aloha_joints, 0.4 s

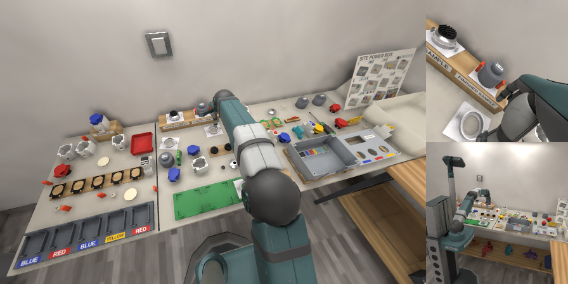R joints -87 51 55 38 0, 86 750 95, 0 0 -100, 5 100 0, 45, tips 15 5 124, 15 88 126, 6 44 75. Torso joints 492. Base. Head 76 55. Camera -43 243 633, 14 56 -82, 97 -24 0
[-1.515, 0.882, 0.961, 0.655, -0.002, 0.47, 0.015, 0.005, 0.124, 0.015, 0.088, 0.126, 0.006, 0.044, 0.075, 0.492, 0.000, 0.000, 0.000, 1.328, 0.959]

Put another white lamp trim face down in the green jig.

[-1.517, 0.942, 1.051, 0.504, -0.001, 0.48, 0.015, 0.005, 0.124, 0.015, 0.088, 0.126, 0.006, 0.044, 0.075, 0.492, 0.000, 0.000, 0.000, 1.327, 0.959]
